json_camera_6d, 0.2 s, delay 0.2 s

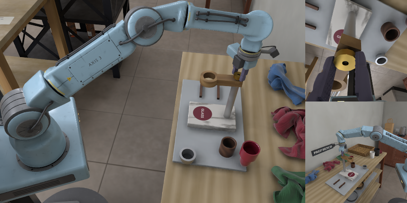R 298 -83 944, 0 69 73, 44 65 -62, 29. Base. Camera 890, -1 -68 -73
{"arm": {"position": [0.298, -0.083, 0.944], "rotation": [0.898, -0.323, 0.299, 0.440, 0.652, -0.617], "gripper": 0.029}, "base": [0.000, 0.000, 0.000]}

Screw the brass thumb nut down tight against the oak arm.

{"arm": {"position": [0.297, -0.083, 0.942], "rotation": [0.926, -0.276, 0.259, 0.378, 0.667, -0.642], "gripper": 0.019}, "base": [0.000, 0.000, 0.000]}
